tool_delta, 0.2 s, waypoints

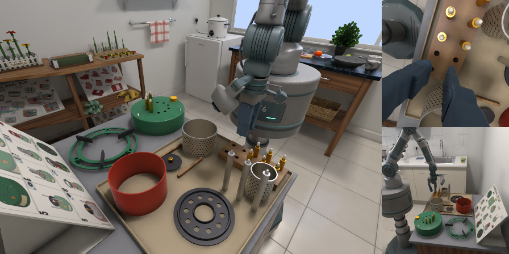R 165 334 474, -1 100 1, -65 0 -76, 21. Base. Camera 454, 1 56 83, 100 -2 0

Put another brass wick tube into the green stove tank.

R540493507500501499500 B500500500
